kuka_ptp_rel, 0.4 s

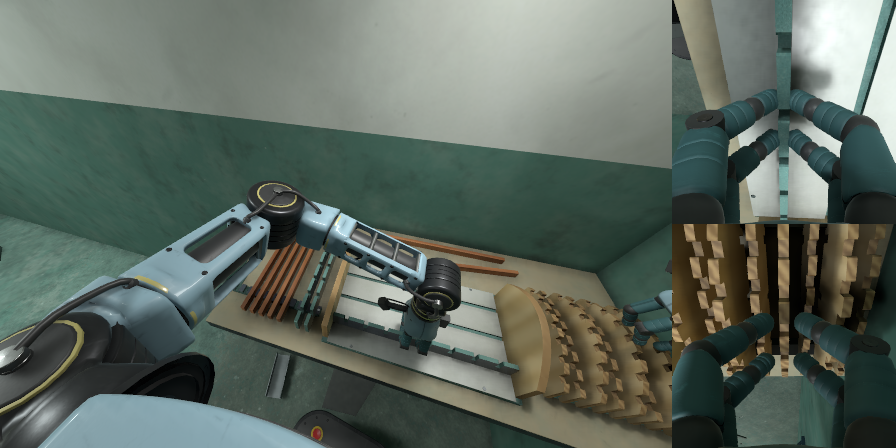R joints 90 64 -94 72 92 -86 91, 524 -453 160, 0 0 -100, 13 -99 0, 15, tips 19 -15 131, 19 16 131, -19 16 131, -19 -16 131. L joints 82 8 -104 94 -97 74 95, 374 -51 58, -3 -2 -100, 99 12 -4, 2, tips 19 9 130, 19 -10 130, -19 -9 130, -19 9 130. Torso joints 756. Base. Camera 129 31 619, 65 29 -70, 41 -91 0

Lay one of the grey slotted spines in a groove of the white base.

L: PTP_REL {A1 -0.01, A2 -0.05, A3 0.02, A4 -0.21, A5 0.04, A6 0.00, A7 -0.16}
L: GRIP(3.6)
L: SET_thumb({thumb_x 0.0, thumb_y 22.8, thumb_z 11.7})
L: SET_index({index_x 0.0, index_y -34.6, index_z 21.5})
L: SET_middle({middle_x 0.0, middle_y -33.8, middle_z 21.2})
L: SET_ring({ring_x 0.0, ring_y 33.7, ring_z 21.0})
